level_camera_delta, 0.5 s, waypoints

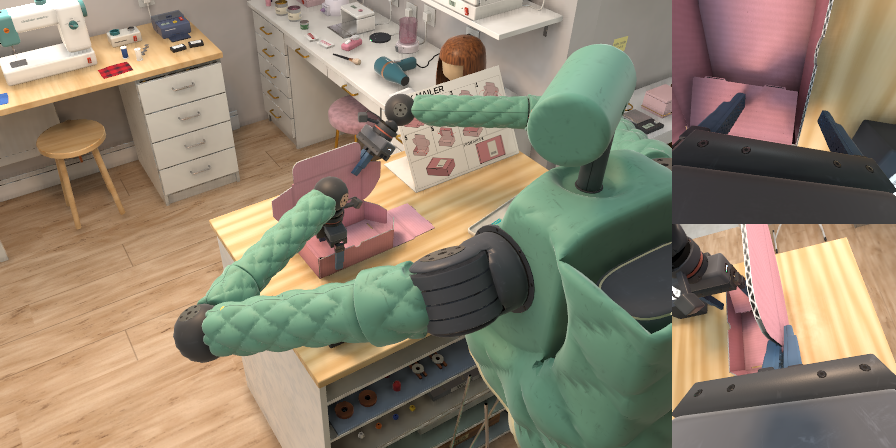R 9 1054 1543, -62 71 -33, -50 -4 87, 3. L -65 1185 1351, -5 99 10, 39 11 -91, 102. Base. Camera 1251, -3 63 78, 100 4 0

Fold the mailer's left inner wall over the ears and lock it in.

R498502499499500499497 L485501483493543498502 B500500500
